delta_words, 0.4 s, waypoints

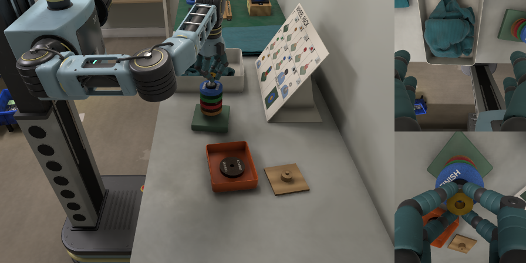R 28 526 861, 0 100 0, 81 0 59, 4, tips 19 -10 130, 19 10 130, -19 9 130, -19 -11 130. L 37 319 1109, 0 100 0, -1 0 -100, 112, tips 19 66 131, 19 -66 131, -19 -66 131, -19 66 131. Base. Camera 716, -2 66 75, 100 3 0

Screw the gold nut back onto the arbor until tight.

R down 8 close 4t499507497i501488495m501488494r501512495 B500500500
